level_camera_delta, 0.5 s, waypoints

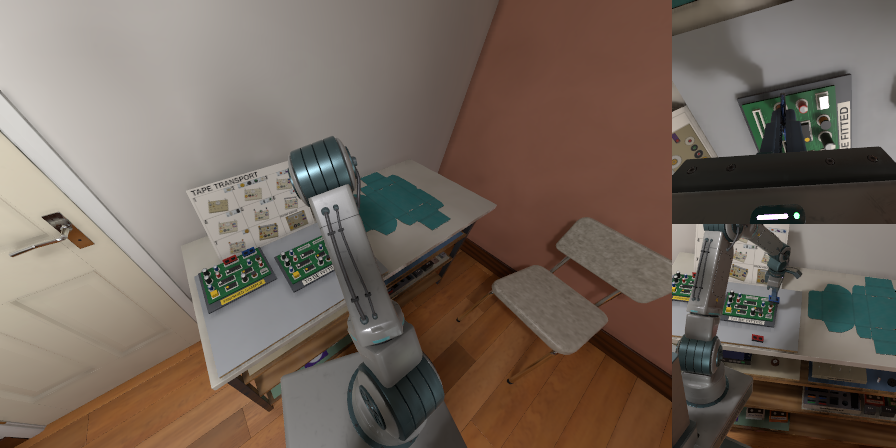R -20 632 605, 0 100 -1, 43 0 -90, 4. Base. Camera 727, 0 69 72, 100 0 0

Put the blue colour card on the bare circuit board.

R449519522501485500496 B500500500
